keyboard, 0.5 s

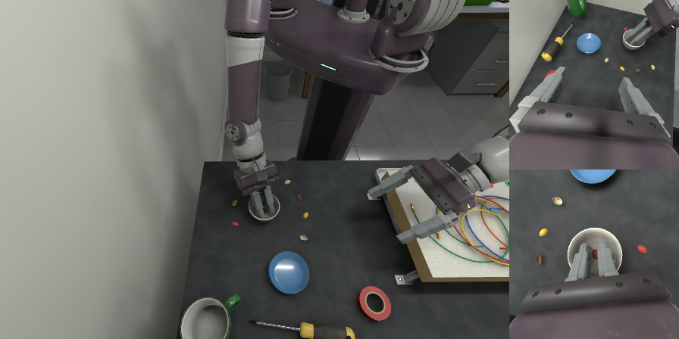R 24 555 289, 24 85 -47, -89 0 -45, 18. L 263 425 213, -74 64 -21, -17 12 98, 94. Camera 1379, 0 80 60, 100 0 0

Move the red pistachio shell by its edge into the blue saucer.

R> f2 s2
